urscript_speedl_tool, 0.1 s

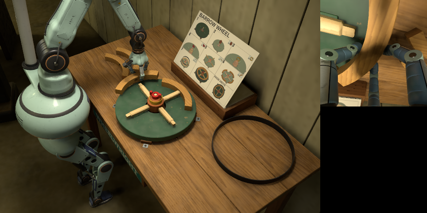R -104 1115 1289, 0 100 1, -30 -1 95, 35, tips 0 -31 147, 19 12 145, -20 12 144. Base. Camera 1207, 0 73 69, 100 0 0

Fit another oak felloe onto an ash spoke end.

speedl(in_tool([0.004, -0.010, 0.013, 0.02, -0.01, -0.13]), a=5)
rq_move(218)
set_thumb([0.000, 0.000, 0.000])
set_index([0.000, 0.000, 0.000])
set_middle([0.000, 0.000, 0.000])
set_base([0.000, 0.000, 0.00])
